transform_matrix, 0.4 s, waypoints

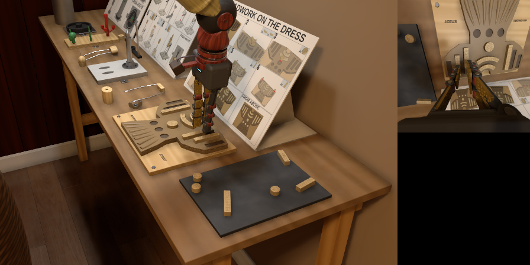R 650 -104 68, 5 15 -99, 36 92 16, 16. Camera -22 -696 579, 63 58 -52, 67 -74 0
matrix: -0.930 0.365 0.052 0.650 0.369 0.918 0.149 -0.104 0.007 0.158 -0.987 0.068; gripper: 0.016

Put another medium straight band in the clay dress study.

matrix: -0.868 0.495 0.035 0.600 0.496 0.862 0.108 -0.165 0.023 0.111 -0.994 0.078; gripper: 0.056
